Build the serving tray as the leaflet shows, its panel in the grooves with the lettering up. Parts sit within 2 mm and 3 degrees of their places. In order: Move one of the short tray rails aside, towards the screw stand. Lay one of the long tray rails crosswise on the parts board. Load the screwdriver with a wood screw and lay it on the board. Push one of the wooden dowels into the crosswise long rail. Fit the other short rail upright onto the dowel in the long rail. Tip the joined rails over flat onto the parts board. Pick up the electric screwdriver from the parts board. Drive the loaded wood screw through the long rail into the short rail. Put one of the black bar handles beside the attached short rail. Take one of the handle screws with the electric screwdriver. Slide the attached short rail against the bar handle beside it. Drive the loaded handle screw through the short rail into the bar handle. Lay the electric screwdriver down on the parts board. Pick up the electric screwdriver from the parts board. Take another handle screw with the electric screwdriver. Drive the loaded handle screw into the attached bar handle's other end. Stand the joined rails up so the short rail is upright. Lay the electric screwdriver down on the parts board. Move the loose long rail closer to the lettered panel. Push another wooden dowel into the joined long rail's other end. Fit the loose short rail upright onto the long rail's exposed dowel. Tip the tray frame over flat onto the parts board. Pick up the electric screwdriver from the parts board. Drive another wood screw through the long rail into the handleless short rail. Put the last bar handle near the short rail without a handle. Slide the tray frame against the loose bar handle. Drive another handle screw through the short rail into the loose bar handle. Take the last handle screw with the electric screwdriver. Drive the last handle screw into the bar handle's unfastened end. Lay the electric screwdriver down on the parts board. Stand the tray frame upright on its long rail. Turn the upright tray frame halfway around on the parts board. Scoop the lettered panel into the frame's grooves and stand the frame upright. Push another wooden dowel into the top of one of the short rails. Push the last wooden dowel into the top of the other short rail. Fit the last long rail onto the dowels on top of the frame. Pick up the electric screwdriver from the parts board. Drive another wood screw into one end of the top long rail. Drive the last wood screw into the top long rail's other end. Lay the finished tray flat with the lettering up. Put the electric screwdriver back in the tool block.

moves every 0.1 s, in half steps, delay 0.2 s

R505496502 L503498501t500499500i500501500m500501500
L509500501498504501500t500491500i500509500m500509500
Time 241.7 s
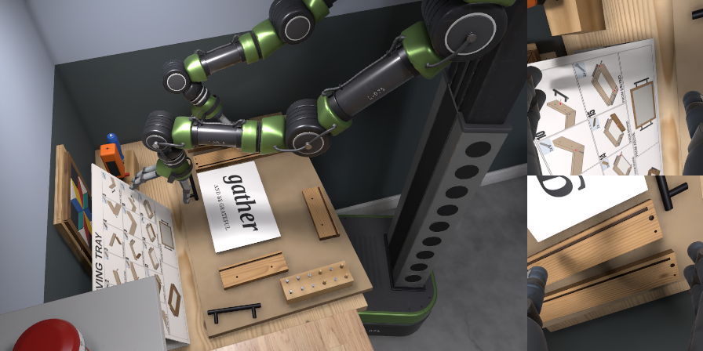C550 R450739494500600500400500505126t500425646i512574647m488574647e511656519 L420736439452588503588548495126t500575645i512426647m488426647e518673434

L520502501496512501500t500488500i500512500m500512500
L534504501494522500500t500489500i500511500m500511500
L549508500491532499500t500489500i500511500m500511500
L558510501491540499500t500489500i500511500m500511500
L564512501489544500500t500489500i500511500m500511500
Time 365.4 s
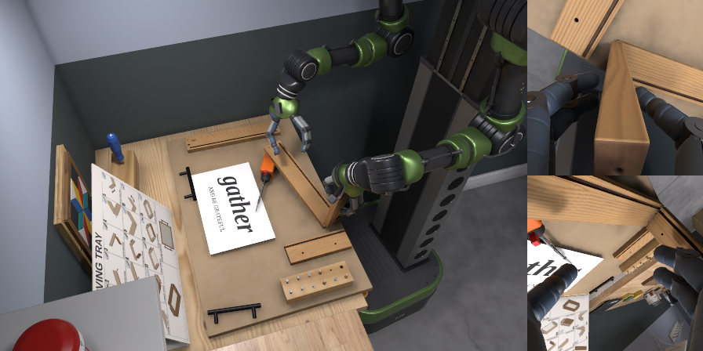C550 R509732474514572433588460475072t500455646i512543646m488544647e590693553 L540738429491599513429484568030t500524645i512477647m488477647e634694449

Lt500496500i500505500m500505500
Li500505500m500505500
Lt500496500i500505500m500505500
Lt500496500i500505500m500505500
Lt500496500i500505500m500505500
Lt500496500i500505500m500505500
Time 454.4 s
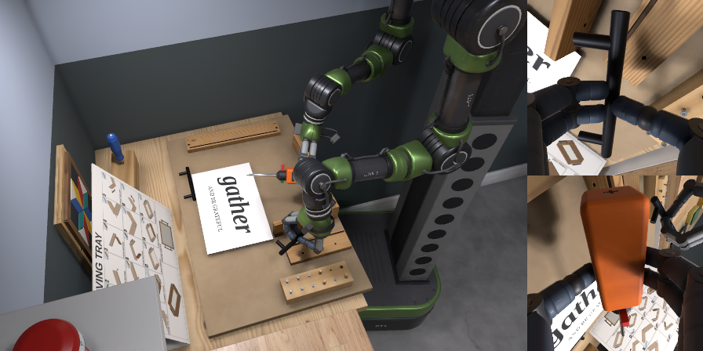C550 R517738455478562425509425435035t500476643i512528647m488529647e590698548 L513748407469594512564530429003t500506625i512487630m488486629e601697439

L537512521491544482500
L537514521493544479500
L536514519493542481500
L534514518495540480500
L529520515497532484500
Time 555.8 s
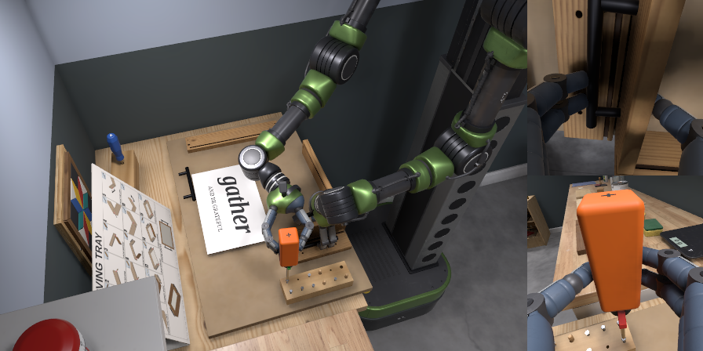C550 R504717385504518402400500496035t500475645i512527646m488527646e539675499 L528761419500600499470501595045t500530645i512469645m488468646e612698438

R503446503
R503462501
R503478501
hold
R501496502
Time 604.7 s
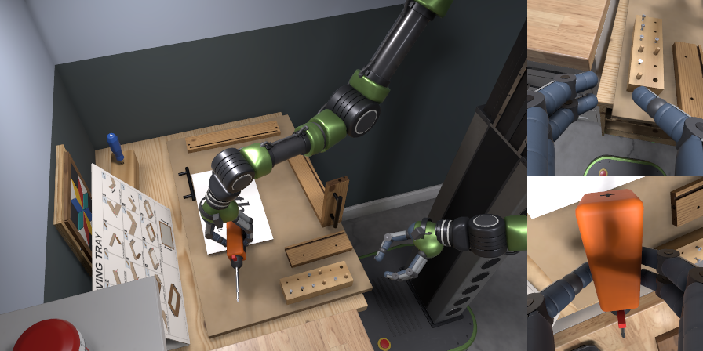C550 R471737401525596487597475506035t500474645i512527646m488527646e546682457 L564740383425559471464499593032t500525645i512476646m488476647e689669373

R503502497501508502500
R506510494499516504500
R510518486500528506500
R512524481501536508500
R513528476501544510500
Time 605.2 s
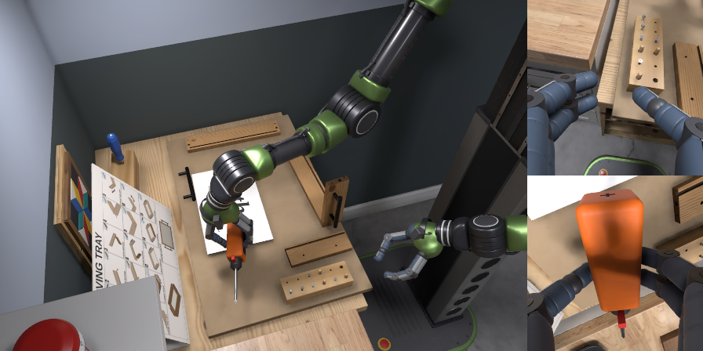C550 R472739399522596485597477498035t500474645i512527646m488527646e547683457 L563740382425559471464499593032t500525645i512476646m488476647e689669373

R515532476502546512500
R517534475502548512500
R517534475502548512500
R515534476502548512500
R514532474502546512500
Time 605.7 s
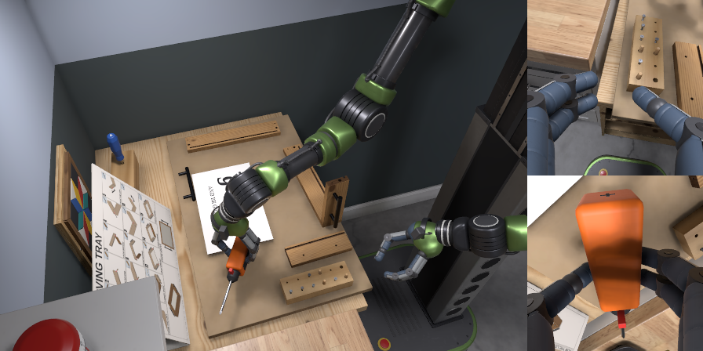C550 R474746394510598481593485467035t500474645i512527646m488527646e551683454 L564740382425559471464499593032t500525645i512476646m488476647e689669373

R514532474502546512500
R514532474502546512500
R513534476501540510500t500535484
R508534482501532508500
R507536491499520504500
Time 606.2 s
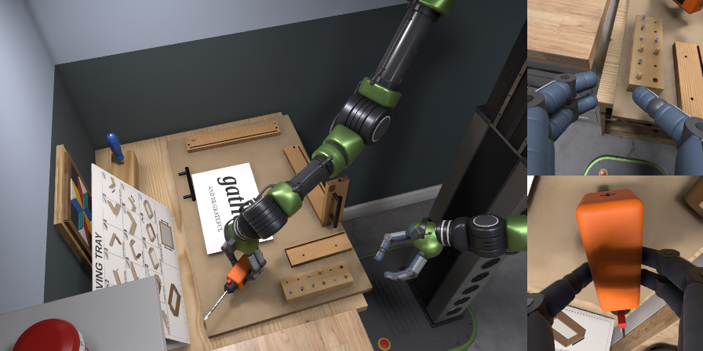C550 R476754388495598482578492438035t500474645i512526646m488527646e552681448 L564740382425559471464499593032t500525645i512476646m488476647e689669373

R503534497
R504524501
R503510501
hold
hold
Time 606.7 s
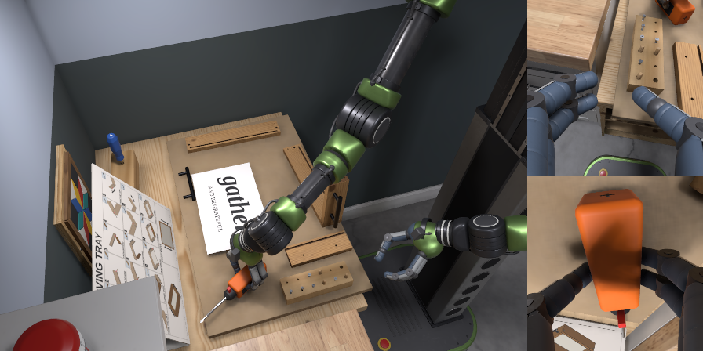C550 R477761386492598483573494432035t500474645i512526646m488527646e551678445 L563740382425559471464499593032t500525645i512476646m488476647e689669373

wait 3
R501498504
hold
hold
Rt500519494i500483495m500483495
R501498504t500499500i500499500m500499500
Rt500499500i500501500m500501500
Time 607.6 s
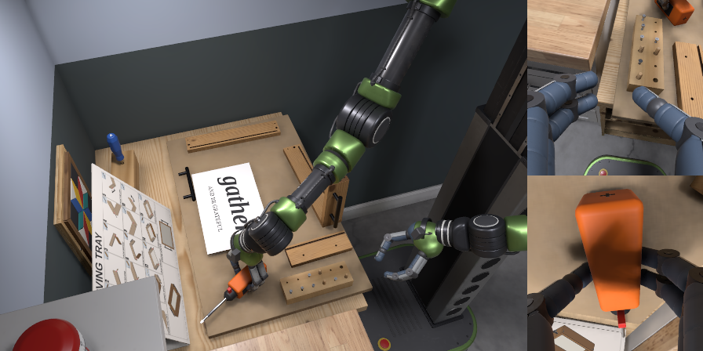C550 R477761386492598483573494432035t500474645i512526646m488527646e551678445 L564740382425559471464499593032t500525645i512476646m488476647e689669373

Rt500498500i500502500m500503500
R499500504t500497500i500503500m500503500
Rt500491500i500507500m500507500
Ri500508500m500507500
Ri500506500m500505500
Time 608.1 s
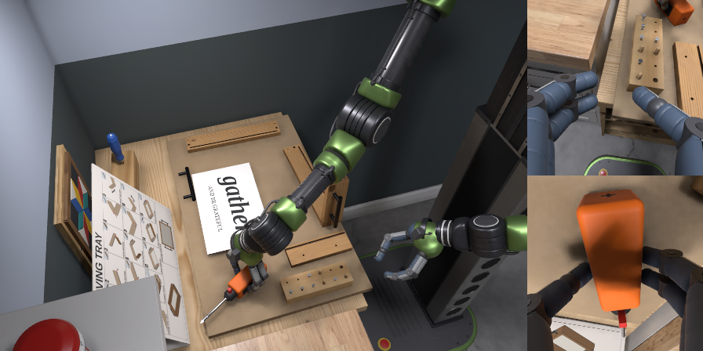C550 R477761387492598483573494432043t500470645i512530646m488531646e550678445 L564740382425559471464499593032t500525645i512476646m488476647e689669373

Ri500502500m500502500
hold
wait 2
R503476501
R502452506t500495500i500504500m500504500
R499430526500504500500t500490500i500510500m500510500
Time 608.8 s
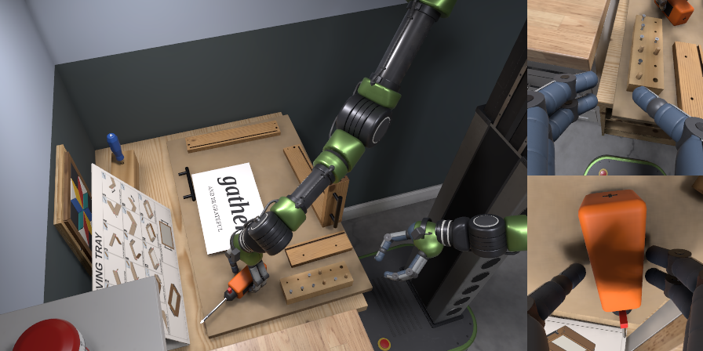C550 R477761387492598483573494432056t500463645i512536646m488536646e551679445 L564740382425559471464499593032t500525645i512476646m488476647e689669373

R496428554502506499500
R494448589503510497500
R490472616505514496500
R488490634505516496500
R487498641505518496500
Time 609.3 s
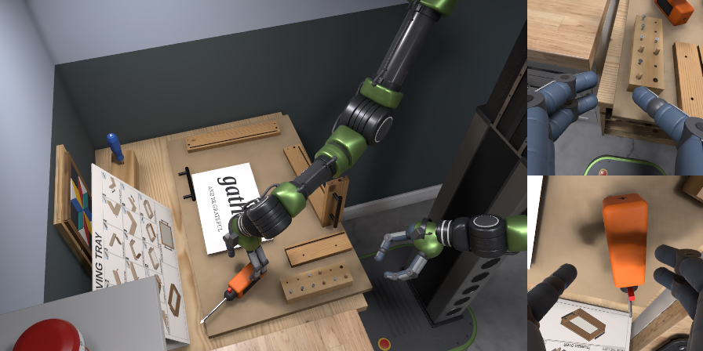C550 R476749396492598484570494429075t500454645i512545646m488545646e555685454 L564740382424559471464499593032t500525645i512476646m488476647e689669373

R487500643505516496500
R487502641505516496500
R488502640505516496500
R488500638505518496500
R488500640505518496500
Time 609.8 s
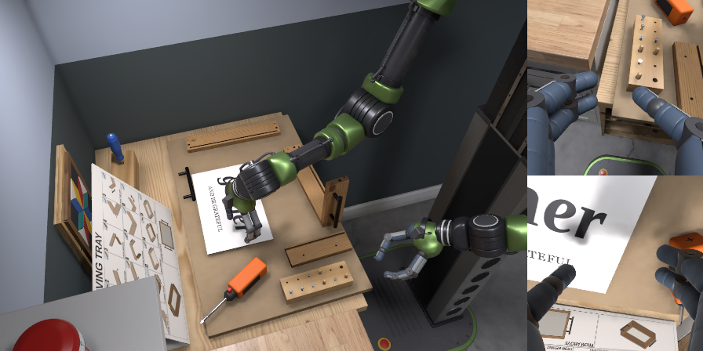C550 R473749424493599488561494421075t500453645i512546646m488546646e559691467 L564740383425559471464499593032t500525645i512476646m488476647e689669373

R488500638505516496500
R488502638506516498500
R488502638506516498500
R488500640506518498500
R488500640505518496500
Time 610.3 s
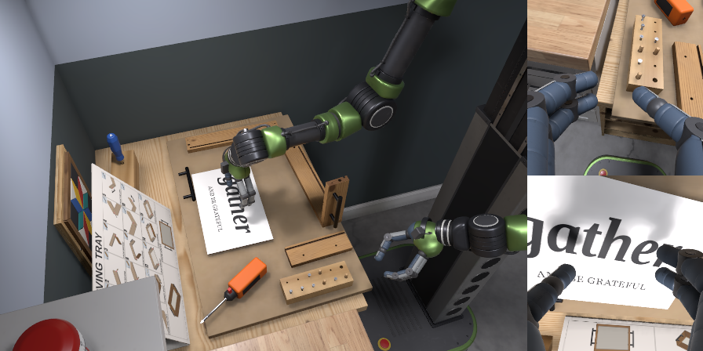C550 R470749455495600492550495414075t500453645i512546646m488546646e562693476 L564740383425559471464499593032t500525645i512476646m488476647e689669373

R488502640505516496500
R488500638505516496500
R488502638505516496500
R486500639505516496500
R488500638507516495500
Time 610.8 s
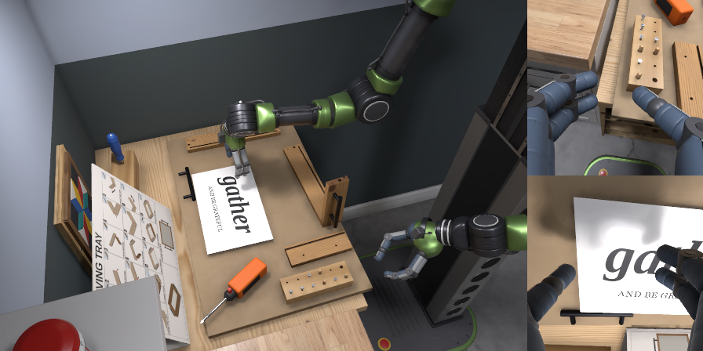C550 R467750484497600495539497408075t500453645i512546646m488546646e561694483 L564740383425559471464499593032t500525645i512476646m488476647e689669373

R488500638508518497500
R489500631506516498500
R490500620506514498500
R493500598504512499500
R494498572504510499500
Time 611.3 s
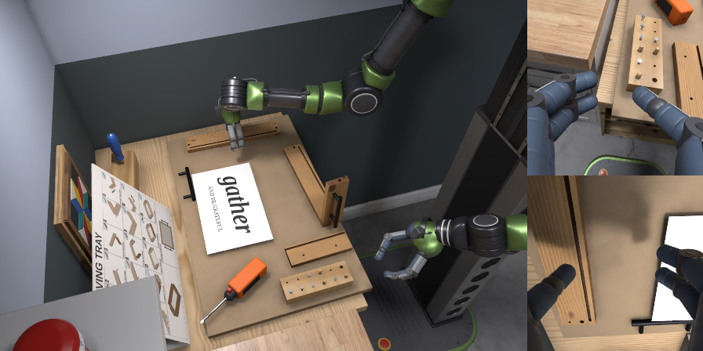C550 R464750509499600498529498404075t500453645i512546646m488546646e556692490 L564740383425559471464499593032t500525645i512476646m488476647e689669373

R498500543
hold
hold
R503498501
hold
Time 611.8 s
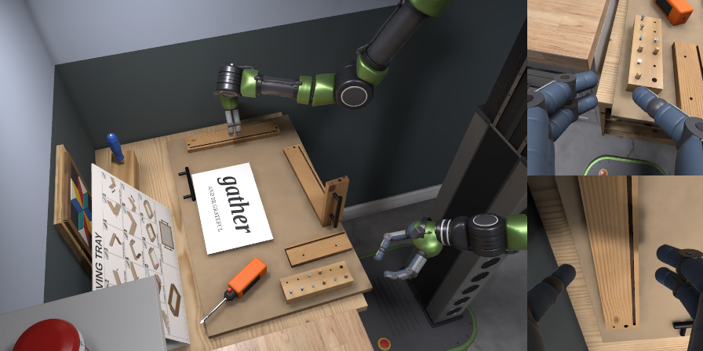C550 R463750521500600500524500403075t500453645i512546646m488546646e553690492 L563740383425559471464500593032t500525645i512476646m488476647e689669373

hold
hold
hold
R501498497
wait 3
R504518499t500501500i500499500m500499500
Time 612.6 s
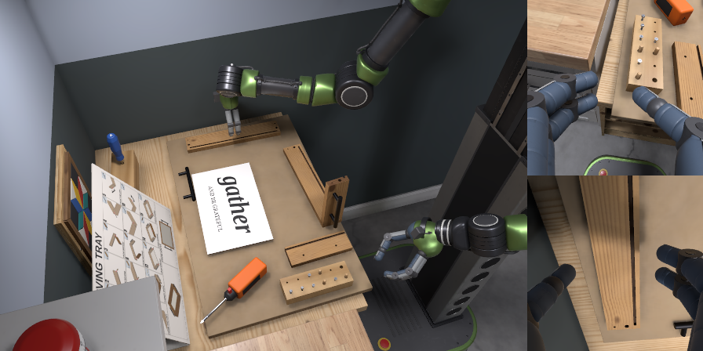C550 R463750521500600500524500403075t500453645i512546646m488546646e553691492 L564740383425559471464500593032t500525645i512476646m488476647e689669373

R504538499t500506500i500496500m500495500
R504556499t500502500i500498500m500498500
R502562499t500508500i500494500m500494500
R502556499t500499500i500499500m500501500
R502546499t500498500i500501500
R502528499i500502500m500502500
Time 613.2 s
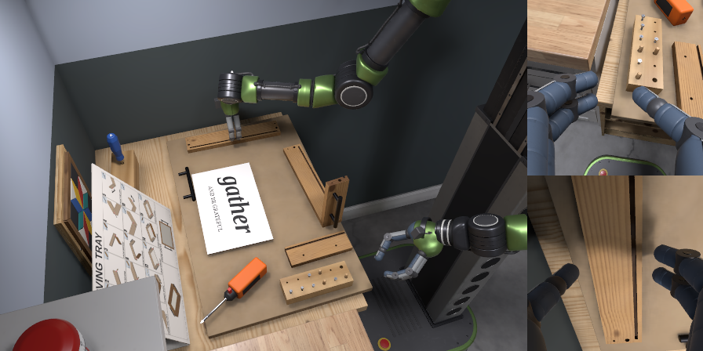C550 R463759521500600500524500403066t500459645i512542646m488542646e552690492 L564740383425559471464500593032t500525645i512476646m488476647e689669373

hold
hold
hold
Rt500505500i500496500m500495500
Rt500512500i500488500m500488500
Rt500512500i500488500m500488500
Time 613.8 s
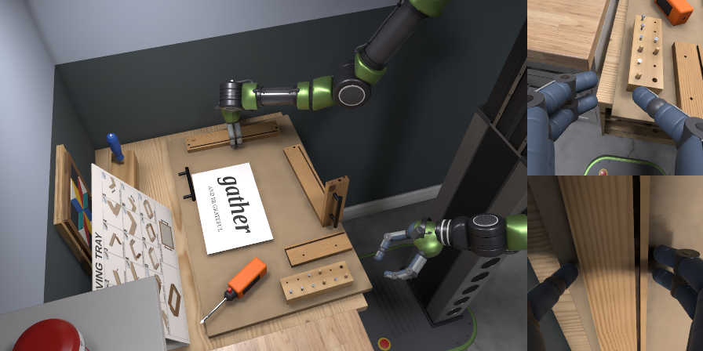C550 R463764521500600500524500403071t500456645i512543646m488543646e551690492 L564740383425559471464500593032t500525645i512476646m488476647e689669373

Rt500505500i500496500m500496500
Rt500517496i500489498m500488498
Rt500532489i500477494m500477494
Rt500539484i500470491m500469491
Ri500470491
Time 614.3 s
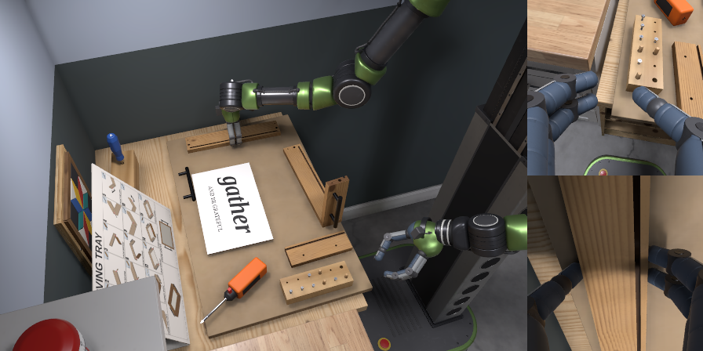C550 R463764521500600500524500403055t500464645i512536647m488536646e551690492 L563740383425559471464500593032t500525645i512476646m488476647e689669373

Rt500539485i500466490m500466490
Rt500538485
hold
hold
R502476499
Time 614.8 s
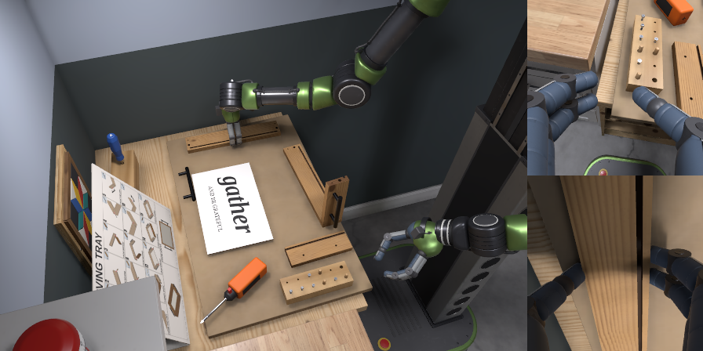C550 R463764521500600500524500403053t500466644i512536646m488536646e551690492 L563740383425559471464500593032t500525645i512476646m488476647e689669373

R505454496
R516444479500498500500
R534452458500496500500
R554476436500494500500
R560498425500494500500
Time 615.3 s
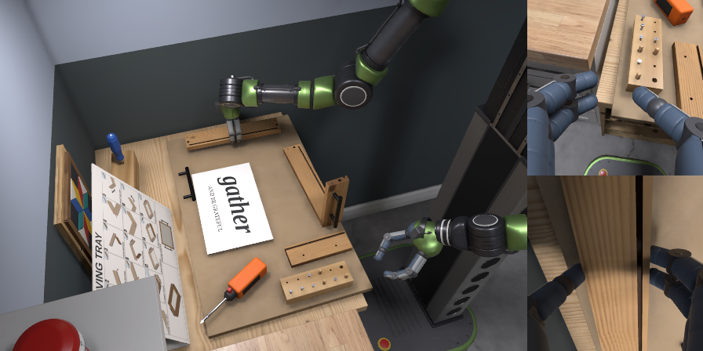C550 R464758519500600500525500403053t500466644i512536646m488536646e555691491 L563740383425559471464500593032t500525645i512476646m488476647e689669373

R553520434
R539532454500496500500
R521538476
R509538490
R503528497
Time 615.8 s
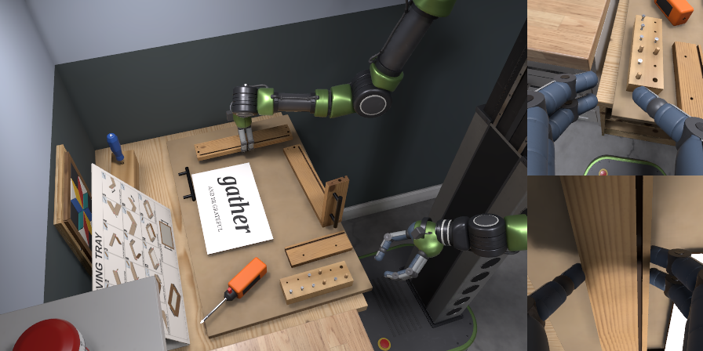C550 R474760507500600500528500404053t500466644i512536646m488536646e565695488 L564740383425559471464499593032t500525645i512476646m488476647e689669373

hold
hold
hold
Rt500530490i500474493m500473493
Rt500510498i500491499m500491499
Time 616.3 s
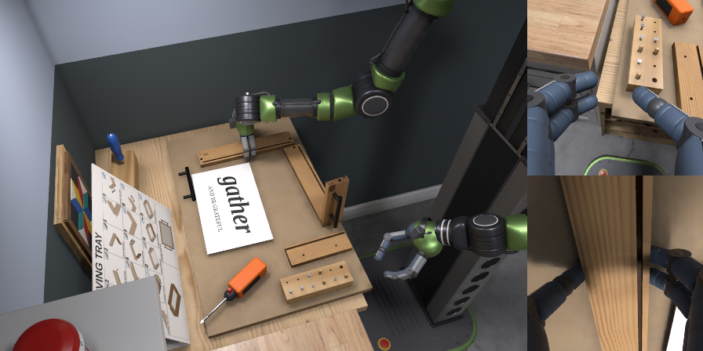C550 R475764506500600500529500404053t500466644i512536646m488536646e565695488 L564740383425559471464500593032t500525645i512476646m488476647e689669373

Rt500499500i500501500m500501500
R503500501t500498500i500502500m500502500
Rt500498500i500503500m500503500
Rt500497500i500504500m500504500
Rt500491500i500508500m500508500
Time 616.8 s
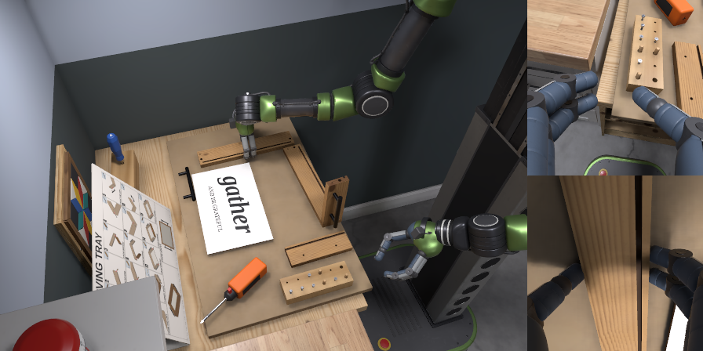C550 R475764506500600500529500404058t500463644i512538646m488538646e565695488 L564740383425559471464500593032t500525645i512476646m488476647e689669373

Rt500492501i500505500m500505500
hold
hold
hold
hold
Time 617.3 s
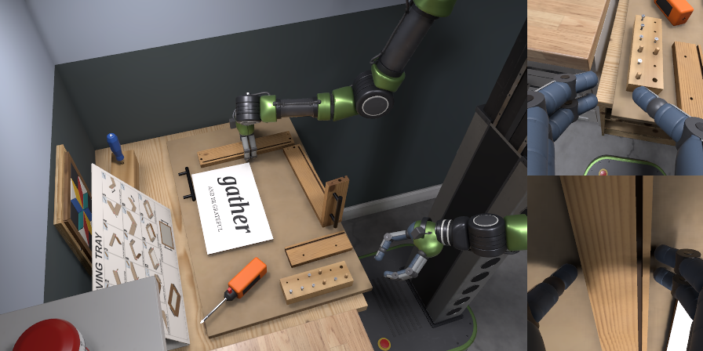C550 R475764506500600500529500404073t500454645i512544647m488544646e565695488 L564740383425559471464500593032t500525645i512476646m488476647e689669373

R500480500 L492502503507500495500t500495500i500505500m500505500
R500462500 L480504505514498491500
R500450500 L466504506524498485500m500504500
R503452501 L455506510531496478500t500492497i500506498m500507498
R503466501 L448508508535494473500t500499500i500501500m500501500
L444510509533492467500
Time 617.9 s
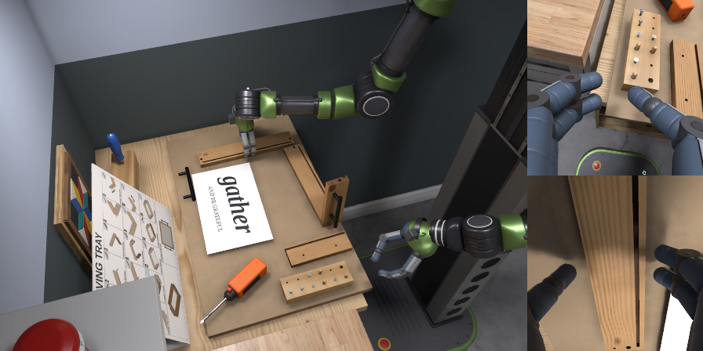C550 R475758506500600500529500404073t500454645i512544647m488544646e566695488 L559741384429567477462492592021t500519645i512481646m488481646e685673385

L443510508532488465500
L441510508529484462500t500502501
L443510508527480463500m500499500
L444510509524478462500
L446510511523476462500
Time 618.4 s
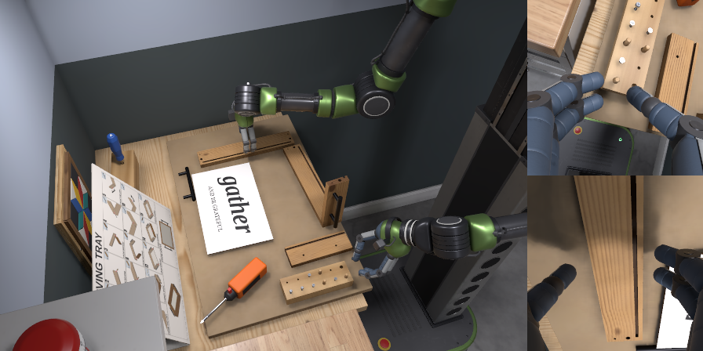C550 R475756506500600500529500404073t500454645i512544647m488544646e566695488 L546744386452587489449482584022t500520646i512481646m488482647e669685387

L447510513519474464500
L449510512517470464500
L451508511515468465500
L452508509514466467500
L452508509512466468500
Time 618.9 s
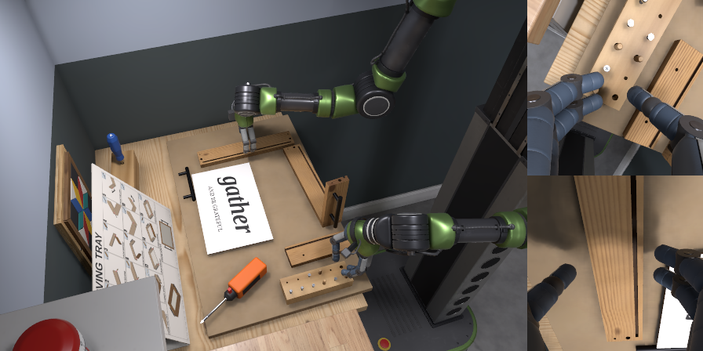C550 R475756506500600500529500404073t500454645i512544647m488544646e566695488 L537746388475597494432487572022t500520646i512481646m488481646e649694383

L457508509511466471500
L460506508510466473500
L469504507508472480500
L479504506505478485500
L489502504
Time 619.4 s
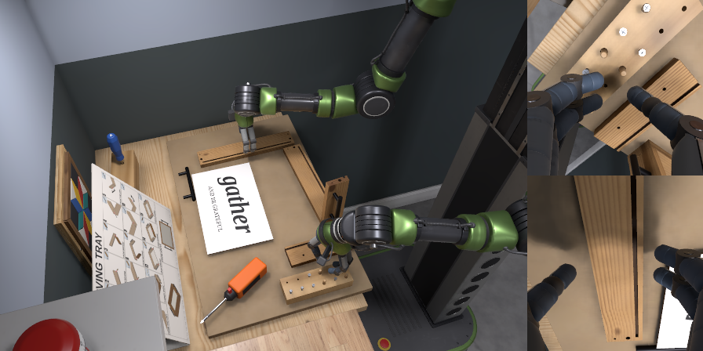C550 R475756507500600500529500404073t500454645i512544647m488544646e566695488 L528748390496600499415497553022t500520646i512481646m488481646e632698381

hold
L500498500500498500500
hold
hold
hold
hold
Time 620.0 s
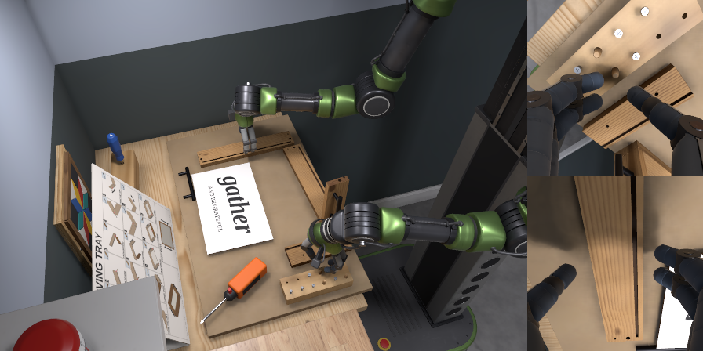C550 R475756507500600500529500404073t500454645i512544647m488544646e566695488 L526748390500600500412500548022t500520646i512481646m488481646e628698381

L502500499
L503500497
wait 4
L502518499502500499500t500497499i500502500m500502500
L502538499t500487495i500510497m500510497
L502546499t500495498i500503499m500503499
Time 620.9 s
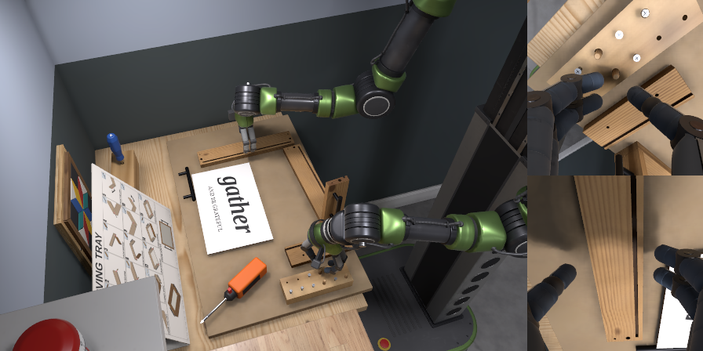C550 R475756507500600500529500404073t500454645i512544647m488544646e566695488 L526749390500600500412500548022t500520646i512481646m488481646e629698381

L503542501t500486494i500511496m500511496
L503526501t500501501i500500501m500500501
Lt500493498i500506498m500507498
Lt500509505i500494503m500494503
L502500499
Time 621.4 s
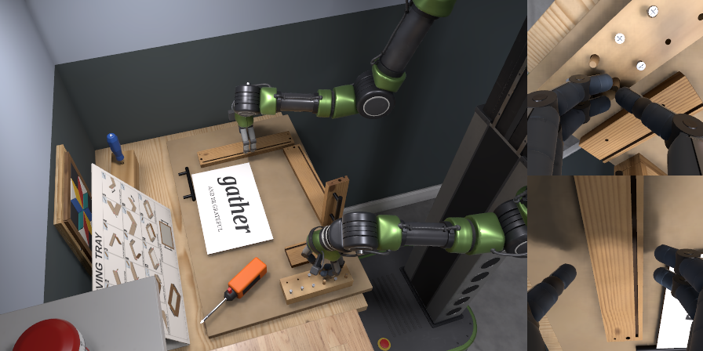C550 R475756506500600500529500404073t500454645i512544647m488544646e566695488 L526756390500600501412500548003t500509642i512489644m488489644e628698381

Lt500510504i500493503
Lt500504501i500497501
Li500499500m500499500
hold
hold
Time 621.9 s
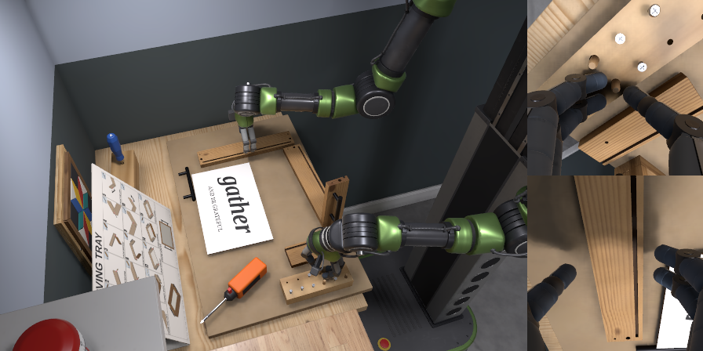C550 R475756507500600500529500404073t500454645i512544647m488544646e566695488 L526757390500600500412500548016t500517646i512484647m488484647e628698381

hold
Lt500495500i500505500m500505500
hold
Lt500495500i500505500m500505500
Lt500495500i500505500m500505500
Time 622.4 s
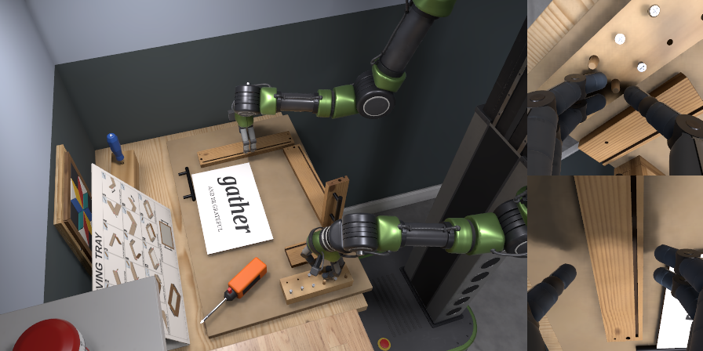C550 R475756507500600500529500404073t500454645i512544647m488544646e566695488 L526757390500600500412500548012t500515646i512486647m488486647e628698381

Lt500495500i500505500m500505500
Lt500495500i500505500m500505500
Lt500499499i500501499m500501499
Lt500496498i500504498m500502499
L500500500t500493496i500507497m500504498
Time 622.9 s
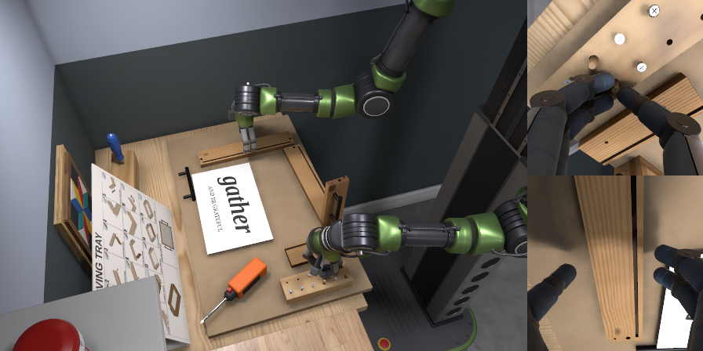C550 R475756507500600500529500404073t500454645i512544647m488544646e566695488 L526756390500600500412500548000t500509646i512491647m488493647e628698381

Lt500491496i500508497m500506498
Li500508496
Li500509496
Li500510496
hold
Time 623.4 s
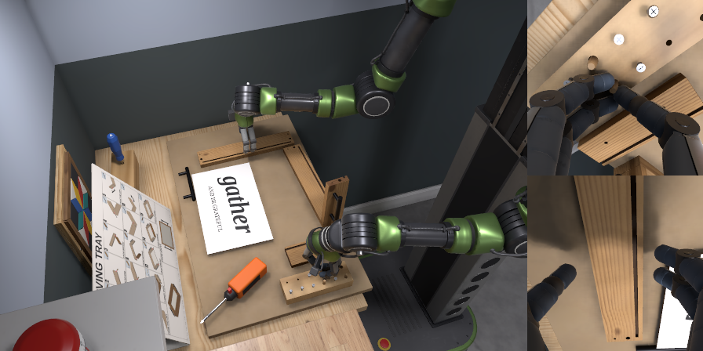C550 R475756506500600500529500404073t500454645i512544647m488544646e566695488 L526757390500600500412500548000t500507644i512491647m488497645e628698381

hold
Lt500495498i500509497m500501499
Lt500498499i500506498m500499500
R513496500503500501500 L502492499t500499500m500498501
R533490503506500506500 L502478499
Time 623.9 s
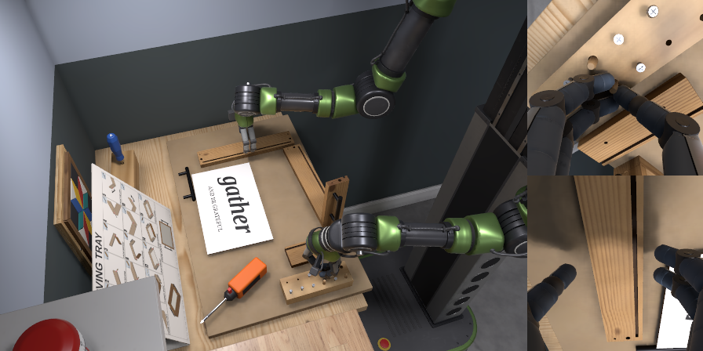C550 R475756506500600500529500404073t500454645i512544647m488544646e566695488 L526757390500600500412500548000t500507644i512491647m488497645e628698381

R562484508514500510500 L502462499m500499500
R589478511521498516500 L504448499t500497499i500505498
R609474514526498518500 L501436508
R622472516528498520500 L496424525502502499500
R630470519531498521500 L488422543501504497500
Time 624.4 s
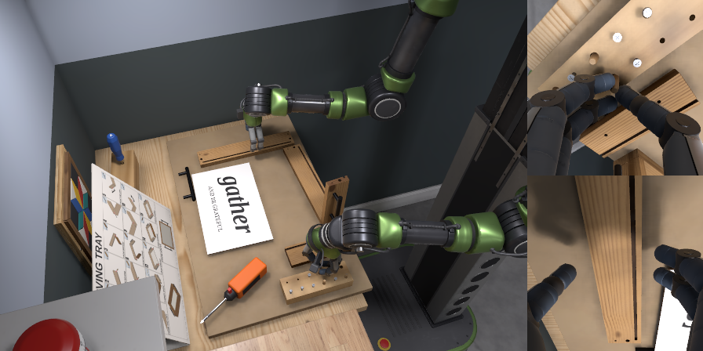C550 R484753508494599508529510405073t500454645i512544647m488544646e583698487 L526751390500600500412500548000t500509645i512491647m488496645e628698381

R631472521533498520500 L486426556502508495500
R630472526533498520500 L489440557502508495500
R631472528533498520500 L492454550
R625472530531498521500 L496470536503504497500
R618474528528498520500 L499482520
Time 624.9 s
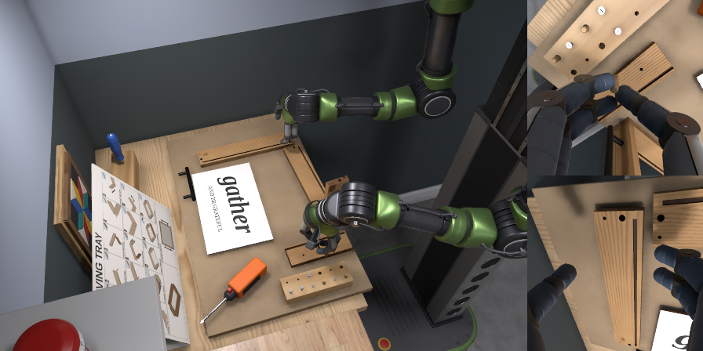C550 R510747513479593529527534410073t500454645i512544647m488544646e615695490 L524736399502600502414501551000t500509645i512491647m488496645e621698381

R600476524523498517500
R580482520517498513500
R552488515512498509500
R529494509
R511496502505500502500
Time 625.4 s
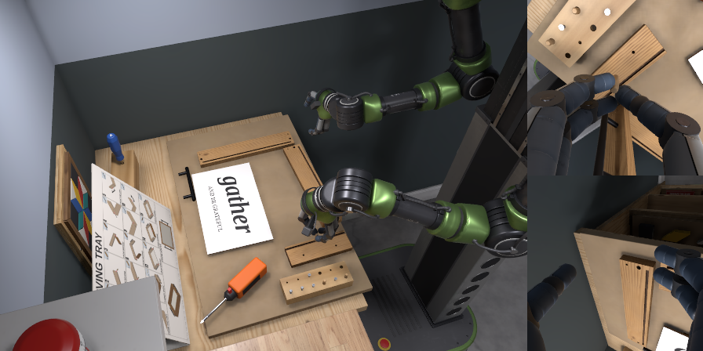C550 R531742518468584544523552418073t500454645i512544647m488544646e636686497 L523733403503600503415501552000t500509645i512491647m488496645e619698382

hold
L502500499
hold
R500502500
R502510499e499510498 L502508499e500510500
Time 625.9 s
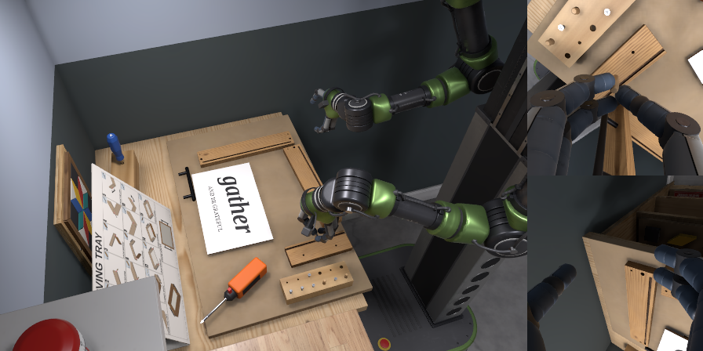C550 R533742519466582546522555419073t500454645i512544647m488544646e637685498 L523733403503600503415501552000t500509645i512491647m488496645e620698381

R502526499e501528497 L502526499e500526500
R503544501e501544497 L502546499e502544499
R501558502e499554498 L502558499e502554499
R500562500e499556498 L502562499e502556499
R502556499e499556498 L502556499e500556500
